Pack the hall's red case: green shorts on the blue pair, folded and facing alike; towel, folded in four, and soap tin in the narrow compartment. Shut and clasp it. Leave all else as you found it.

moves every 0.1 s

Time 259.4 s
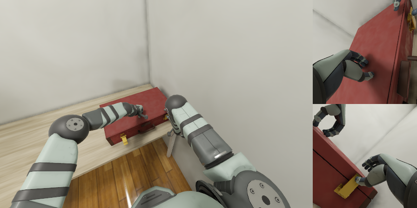C546 R520649368464560572473420554033t513520604i517566605m503566605r490566602e522574317 L475648365501600507485507401029t512480605i518439605m503439605r489439603e439566285 E480546

R506491485500500500500t502506499
R502484488497499498500t499493501
R496479494493497496500t498488501 Lt502509501
R492476498490496495500t498488501
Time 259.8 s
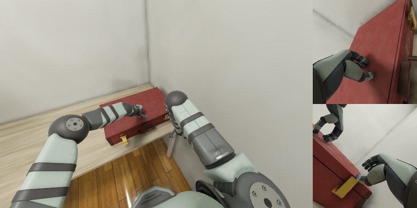C546 R521644364465564568470423557032t514521604i517566605m503566605r490566602e518567314 L475648365501600507485507401029t512480605i518439605m503439605r489439603e439566285 E480546

R492475499489496494500
R493477500491497494500e461499473 Lt503510501
R494481500493498495500e478508484
R496488501495499498500e492513495
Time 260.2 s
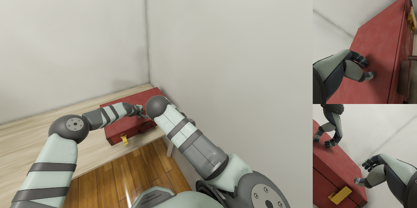C546 R518635364467575557461434565039t513514604i517566605m503566605r490566602e503566305 L475649365501600507485507401029t513480604i518439605m503439605r489439603e440566285 E480546

R497494500e498510500 Lt502511501
R499498500499500500500e500507500 Lt502511501
R500499500500500500500e500503500 Lt502511501
hold
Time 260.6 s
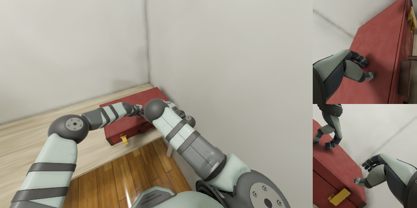C546 R517633363468577555461436566039t513514604i517566605m503566605r490566602e502568304 L475649365501600507485507401030t513481604i518439605m503439605r489439603e439566285 E480546

R500500499 Lt502512501
hold
hold
hold
R501500498
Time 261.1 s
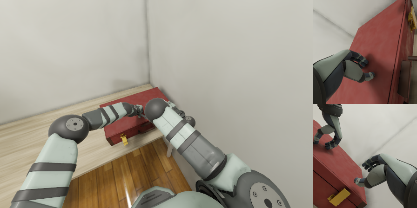C546 R517633363467577555461436566039t513514604i517566605m503566605r490566602e503568304 L475649365501600507485508401030t513481604i518439605m503439605r489439603e439566285 E480546

Lt502513501
hold
Lt501513501
hold
R498500500501502500500 L500504494t502518500i500496501m500496501r500496500
R495501503504507501500 L500490494t502520500r500495500e495495499
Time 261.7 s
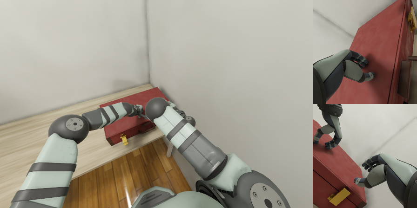C546 R517633363468576556461436566039t513514604i517566605m503566605r490566602e503567305 L475648365501600507485507401032t513483604i518438605m503438605r489438603e439566284 E480546

R492501505507512501500 L497477492502500500500t501520499i500496500
R491499505506515500500 L490470485507499499500t499503500m500498500
R490498504504515500500e518483509 L485474474511498499500t498491500
R489500502501513499500e510487503 L483477470512498498500t499488500
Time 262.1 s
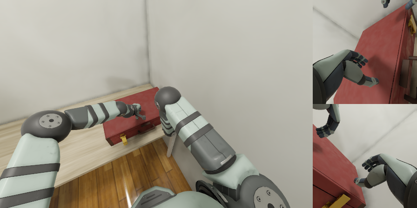C546 R515633366478572566473431567039t513514604i517566605m503566605r490566602e513558309 L473640360501599512486512402052t514499604i518435605m503435606r489434602e430556280 E480546

R489500503499512499500e502488498 L483483469512497498500t499490500
R489501503497511498500e493488493 L484495468513496499500
R489501503495510498500e495484492 L486506464513495500500
R488500503493509498500e500480493 L488509464513495500500
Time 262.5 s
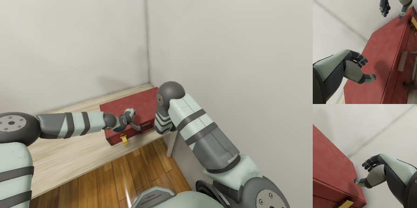C546 R511633369492574567485433573039t513514604i517566605m503566605r490566602e514553308 L466636346502595533492533406041t513487605i518434605m503434605r489434602e418552275 E480546

R487501502491507498500e503479494 L489510464513495500500
R486501502489505498500e502479492 L489510464514495500500
R485501501488501497500 L489510463514495500500
R483502499488494497500 L488511463513495500500
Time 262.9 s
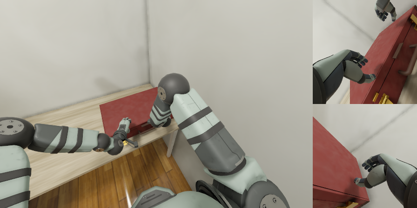C546 R505634370500583555489445583039t513514604i517566605m503566605r490566602e515544305 L460640332500587550499550413040t513487605i518434605m503434605r489434602e416554274 E480546

R482503498489489497500 L488511467512494500500
R483503498489487498500 L492512477511494500500
R482503498489486498500 L495516483510495501500
R481503498489486498500 L495519484509495501500e525533513
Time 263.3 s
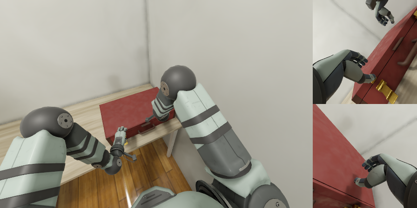C546 R497636370495591541473459587039t513514604i517566605m503566605r490566602e516538302 L456645322495578563505563422040t512487605i518434605m503434605r489434602e436555282 E480546

R479503498489486497500 L494520484508494501500e514535509
R479502498490487497500 L495520484508494501500
R480503497490487498500 L495520484508495502500
R481503498489486498500e504503505 L496519483508495501500e498537501
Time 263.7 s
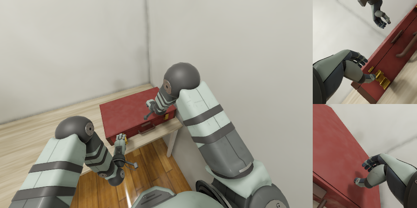C546 R489637369493596526455474585039t513514604i517566605m503566605r490566602e519536302 L454653316489570571510571431040t512487605i518434605m503434605r489434602e443570285 E480546

R481503498489486498500 L497518486507495501500e495535499
R481503499489487497500 L499515492505497501500e496527498
R479506497491488497500 L501513497504499501500
R475513494493491497500 L502512500503500501500
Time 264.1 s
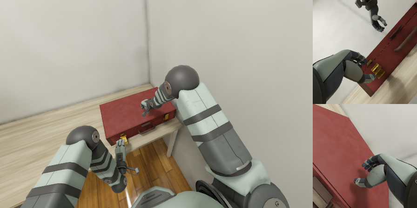C546 R481640368494599509438489578039t513514604i517566605m503566605r490566602e519540305 L453660313485564575513577437040t512487605i518434605m503434605r489434602e442582285 E480546

R474518492496494498500 L502512500503500501500
R481517494498498499500 L502511500503500501500e498516497
R490512496 L502509499503500500500e497514497
R497505498 L501505499
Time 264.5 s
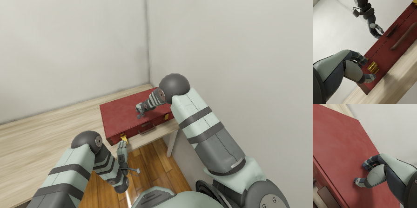C546 R473646366496600505434494575039t513514604i517566605m503566605r490566602e515546306 L454664313484561578512579440040t512487605i518434605m503434605r489434602e442589283 E480546

hold
hold
hold
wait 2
L500500500
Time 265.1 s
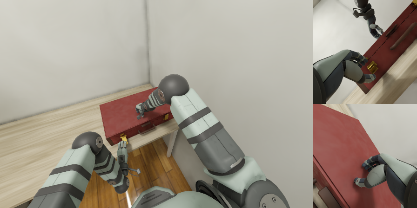C546 R473647366495600505434493575039t513514604i517566605m503566605r490566602e515546306 L454665313484560578512580441040t512487605i518434605m503434605r489434602e442589283 E480546

L501500501
hold
L500499499
hold
hold
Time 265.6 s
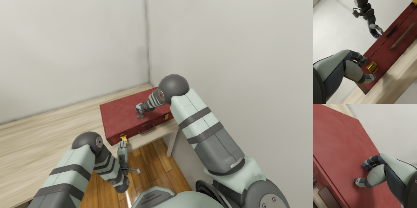C546 R473647366495600505434493575039t513514604i517566605m503566605r490566602e515546306 L454665314484560578512580441040t512487605i518434605m503434605r489434602e442589283 E480546

R501501499 L499504503499500500500
R501503499 L498510508498501500500
R500505499 L495511513
R500505499 L494507516
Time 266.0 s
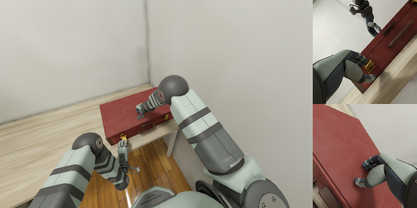C546 R473648366495600505434493575039t513514604i517566605m503566605r490566602e515547306 L453668317485561577512579440040t512487605i518434605m503434605r489434602e441590283 E480546

R500504499 L493503516
R501505499 L493500515
R501506498t500500501 L494495512
R501507498 L496491508
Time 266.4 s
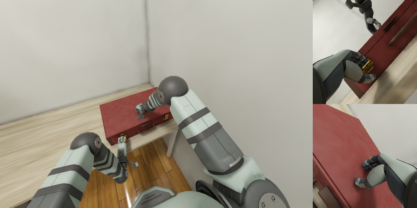C546 R473649366495600505434493575040t513513604i517566605m503566605r490566602e514548307 L450669323485561578512579440040t512487605i518434605m503434605r489434602e440589284 E480546

R501509498 L499489503
R501510497 L500487500
L501486499
L501487499m500496500
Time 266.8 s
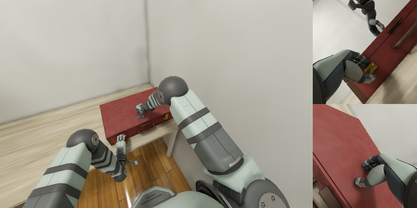C546 R472649367495600505434493575039t513514604i517566605m503566605r490566602e514548308 L450665324485561578512579440040t512487605i518434605m504436605r489434602e439585285 E480546

Rt500499501 L501487499m500498500
Rt500499501 L500486500
L499486502
Rt500498501 L499487503m500501500
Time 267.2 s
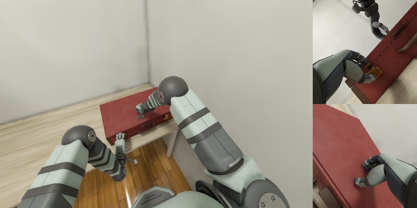C546 R472649367496600505434493575039t513514605i517566605m503566605r490566602e514548308 L450658324485561577511579440041t512488605i518434605m504434605r489434602e438579285 E480546

L498488504
L497489505
L497490507t500499500
L497491507
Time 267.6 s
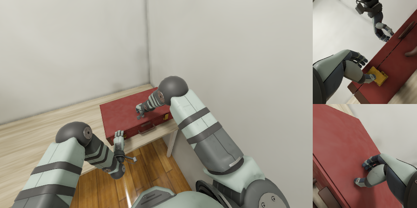C546 R472648367496600505434493575040t513513605i517566605m503566605r490566602e514548308 L449654326485562577511579440041t512488605i518434605m504434605r489434602e437575285 E480546

L497492507
L497494506
L497495507
Rt500498500 L497496507t500498499
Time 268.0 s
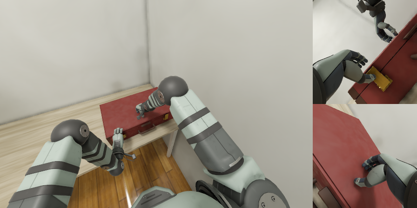C546 R472648367496600505434493575040t513513605i517566605m503566605r490566602e514548308 L448651328485562577511579440041t513487605i518434605m504435605r489434602e437572285 E480546

L497497507
L497497506t500499500
L497497506500499500500
L496498507
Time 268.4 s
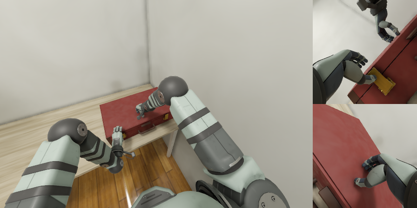C546 R472649367496600505434493575039t512514604i517566605m503566605r490566602e514548308 L447650331485562577512578439044t513491604i518434605m504435605r489434602e435570285 E480546

L496499507t499494500
L496500507
L497500507t498491500
Rt500496500 Lt498489500
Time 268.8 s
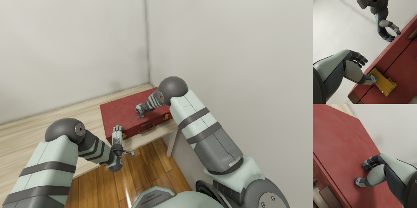C546 R472649367495600505434493575039t512514604i517566605m503566605r490566602e514549309 L446650332485563576512578438047t514494604i518434605m504435605r489434602e434569286 E480546

Lt498487499
Lt498486499
Rt501496501 Lt498485499
Rt501496501 L496500507t498484499
Rt501495501 Lt497482499
Rt501495501 L495499509t497481498
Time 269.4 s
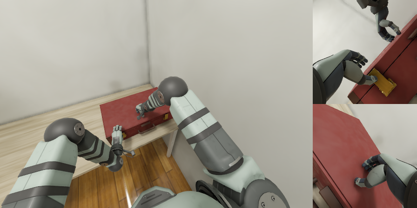C546 R472649367495600505434493575039t512514604i517566605m503566605r490566602e514549309 L446650332485563576512577438047t514493604i518434605m504435605r489434602e434569285 E480546

Lt497480498
L496498507t498481498
Rt500491501 L498498505t499480498
Rt500490501 L498498505
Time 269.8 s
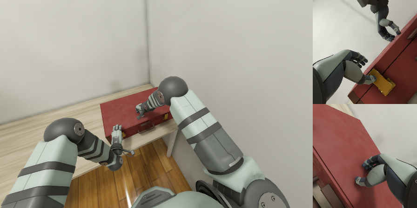C546 R472649367495600505434493575036t513517604i517566605m503566605r490566602e514549308 L446650333485563576512578438044t512491605i518434605m504435605r489434602e434569285 E480546

Rt500488501 Lt500479497
Lt500479497
R503511496t500487501 Lt501478496
R503513495t500486501
R503515495t500485501 L498497505t501477496
R504516494t500484501 L498496506t501477496
R504517493t500483501 L498495506
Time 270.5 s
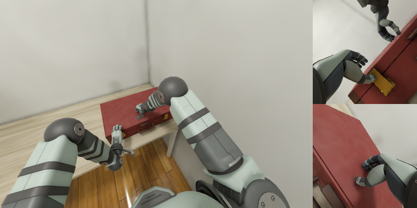C546 R472649368495600506434492575036t513517604i517566605m503566605r490566602e514549309 L446650333485563576512578438043t512489605i518434605m504435605r489434602e434569285 E480546

R505518492t500482501 L497495507
R505518492t500481501 L497495507t501476495
R505518492t501479501 L497496508
R504518492t501477501 L497496509
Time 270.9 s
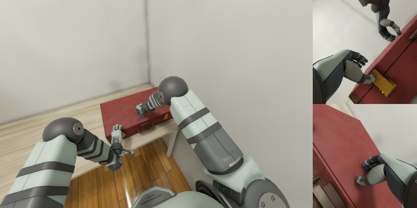C546 R473649367495600506434492575033t512520604i517566605m503566605r490566602e514549309 L446649333485563576512577438043t513489605i518434605m504435605r489434602e434568285 E480546

R504518492t501475500 L496496510t500475495
Rt501473500
Rt502472499
Rt502471499 Lt500474494
Rt503470499 Lt500473494
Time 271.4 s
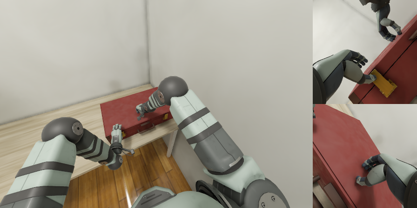C546 R473649367495600507434492575033t512520603i517566605m503566605r490566602e514548308 L445649334485564576512577438043t513489605i518434605m504435605r489434602e434568285 E480546

Rt503469499
R504515494 L499498504t500473494
R503513496t503470498 L501498500
R502509498t503473497 L503499496t500474493
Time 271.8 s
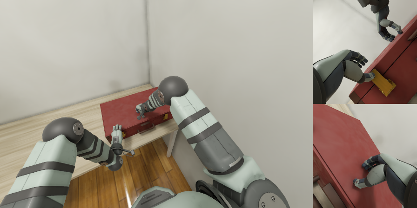C546 R472648367495600506434492575042t513511605i517566605m503566605r490566602e514548308 L446649333485563576512577438037t513483604i518434605m504435605r489434602e434568285 E480546

R502505498t502478497 L505499492t500479494
R502498497t502486497 L507499488t500484495
R502491497t501495499 L509499484t500493498
R501488497t499511501 L508499486t500515504
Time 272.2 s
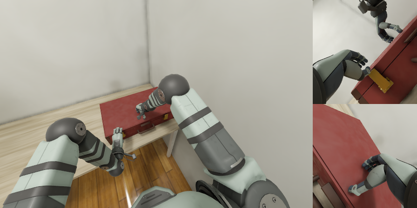C546 R473647365496600505434494575061t515492602i517566605m503566605r490566602e515546305 L449649326485562577512578439018t513464599i518434605m504435605r489434602e436569283 E480546

R500493497t497518502 L504499492t500521505
Rt498519502 Lt500520504
Lt500512502
hold
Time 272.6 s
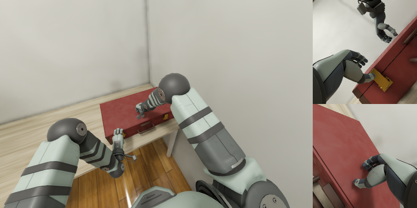C546 R473646365495600505434493575042t513511604i517566605m503566605r490566602e515545305 L449649325485562577512579439039t513485604i518434605m504435605r489434602e436570284 E480546

L500500499
hold
L501500497
L501500498
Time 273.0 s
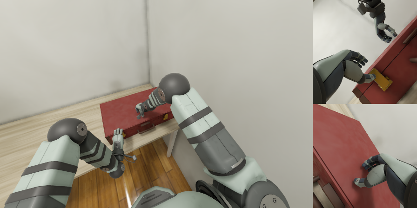C546 R473646365495600505434493575041t513512605i517566605m503566605r490566602e515545306 L449649325485562577512579439040t513487604i518434605m504435605r489434602e436570284 E480546

hold
hold
hold
R508486499500501500500 L510501504500502500500t500503500i500498500m500497500r500497500
R516472500500503500500 L520503510500503500500t500506500i500494500m500494500r500494500
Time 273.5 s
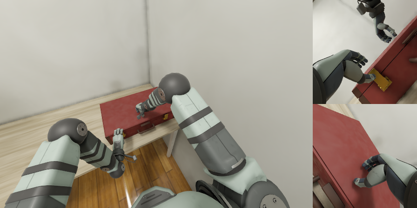C546 R474644365496600505435493575041t513512605i517566605m503566605r490566602e516544305 L451649326485562577511579439041t513487604i518434605m504434605r489434603e437570284 E480546

R520465501501504500500 L526503512501504500500t500507500i500493500m500493500r500493500
R520467500500504500500 L526503512500504500500
R522471499500503500500 L525504513500504500500
R524476499500504500500 L523504514500504500500
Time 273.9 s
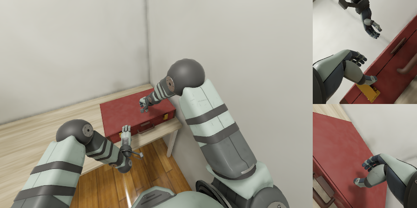C546 R482631366496600506439493579041t513512605i517566605m503566605r490566602e520532301 L461651331490562578508579439054t513493604i518428605m504428605r489427603e440573285 E480546

R526480499500504500500 L523504515500504500500
R527481499500504500500 L523504516500504500500
R527481499500504500500 L522504517500503500500
R526480498500504500500 L522504517500503500500
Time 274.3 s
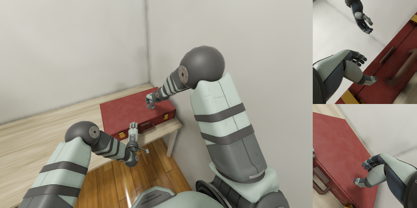C546 R492624366496600506443493582041t513512605i517566605m503566605r490566602e527525298 L470652337493562579505579439054t513494604i518427605m504427605r489427603e444576285 E480546

R526480498500504500500 L521504518500503500500
R524481498500504500500 L520504518500503500500
R520484499 L513502517500502500500
R514488498500502500500 L504500516
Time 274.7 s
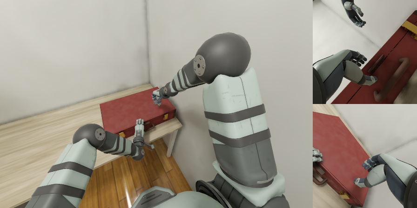C546 R503616366496600506448493585041t513512605i517566605m503566605r490566602e532519294 L479654345496562579503579438054t513494604i518427605m504427605r489427603e447579285 E480546

R510490497 L499499516
R508491497 L498500514
R505494498 L499500508
L499499502
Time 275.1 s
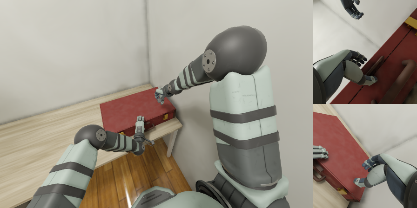C546 R507612365496600506449493586041t513512605i517566605m503566605r490566602e535517292 L479655352497562579502579438055t513494604i518427605m504427605r489427603e447581285 E480546

hold
hold
hold
R500499499500501500500
R500499498 L500498499
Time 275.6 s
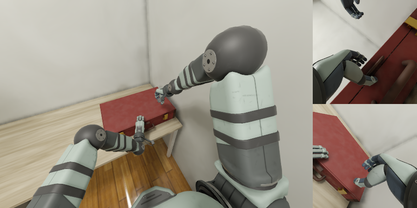C546 R507612365496600506449493586041t513512605i517566605m503566605r490566602e535517292 L479654352497562579502579438055t513495604i518427605m504427605r489427603e447580285 E480546

L500496499
L499494500t499498500
L499493499
L499493499
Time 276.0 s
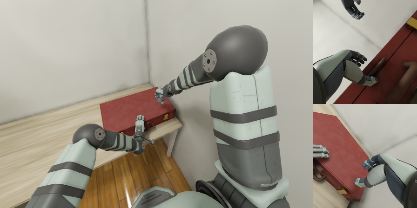C546 R508612365496600506450493586041t513512605i517566605m503566605r490566602e535517292 L479653352497562579502579438056t513496604i518427605m504427605r489427603e447579285 E480546

L499492499t499496500
L499493499
Lt499493501
hold
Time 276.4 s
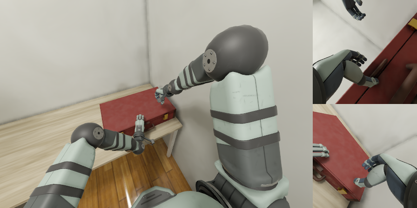C546 R508612365496600506450493586041t513512605i517566605m503566605r490566602e535517291 L479651352497561579502579439061t513500604i518427605m504427605r489427603e446578285 E480546

Lt498490501
Lt498488501
Rt499496500i500505500m500505500r500505500 L500500498t498492501i500495500m500494500r500494500
Rt499493500i500508500m500508500r500508500 L500506497t498496501i500491500m500491500r500491500
R500498498t499489500i500511500m500511500r500511500 L502508487t498501501i500488500m500488500r500489500
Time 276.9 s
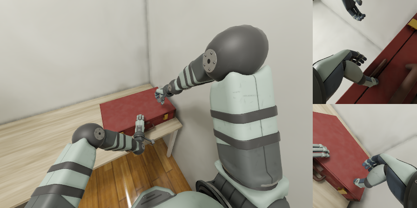C546 R508612365496600506450493586047t513510605i517569605m503569605r490570602e535517292 L479652352497561579503579439064t512499605i518423605m503423605r489422603e447579285 E480546

R500498498t500488500i500511500m500511500r500511500 L506505472t499504501i500493501r500492499
R501498496t500488500i500511500m500512500r500511500 L504499464t500507500i500496500
R501498493t500490499i500509500m500510500r500509500 L494493466500499500500t501506499i500499500
R502497491m500506500r500506500 L484489470500497500500
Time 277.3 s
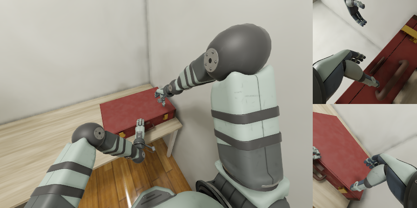C546 R508612364496600506450493586072t512497605i517582605m503582605r490581602e535516291 L480653342497562579503579439076t511503605i518415606m503415605r489415602e447577285 E480546

R501497490t500497500 L481488472500497500500
R502497490500501499500 L480487473500497500500
R502498491 L481488473500497500500t501501500
R502498491 L481487475500497500500
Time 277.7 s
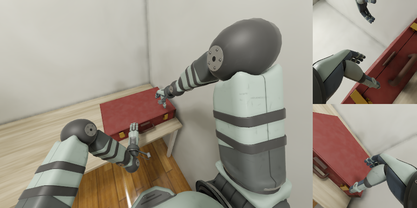C546 R509611361497600506451493587080t512493604i517585605m503585605r490586602e535514289 L471647329493562578506579439080t512507604i518414605m503415605r489414602e442572285 E480546

R502498491 L480484479500496500500
R503498491500501500500 L478482482500496500500
R503497491 L478481483500496500500
R502497491 L478481482501497500500
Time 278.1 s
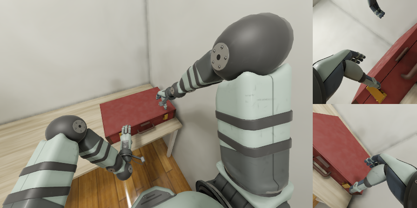C546 R510610358497600506452493587080t512493604i517585605m503585605r490586602e536513286 L462641322489562578509578439080t513507604i518414605m503415605r489414602e437565284 E480546

R502498490 L479481482501497500500
R502498490 L479482483500496500500
R503498491500501500500 L478482484500496500500e491482494
R502498493 L483486487500497500500
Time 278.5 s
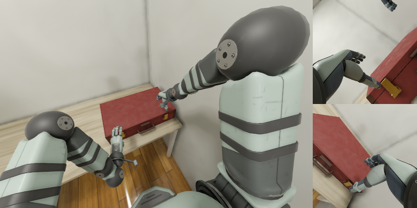C546 R511609354497600506452493588080t512493604i517585605m503585605r490586602e536511284 L453633315485562577512579439080t513507604i518414605m503415605r489414602e433558282 E480546

L492492492
hold
hold
hold
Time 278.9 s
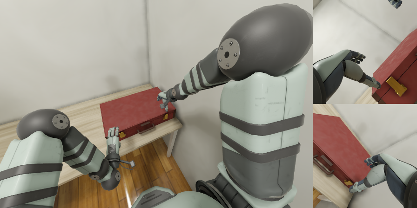C546 R512609354497600506453493588080t512493604i517585605m503585605r490586602e536511284 L450631313484562577513579440080t513507604i518414605m503415605r489414602e432556281 E480546

hold
hold
R500499498
R500499498
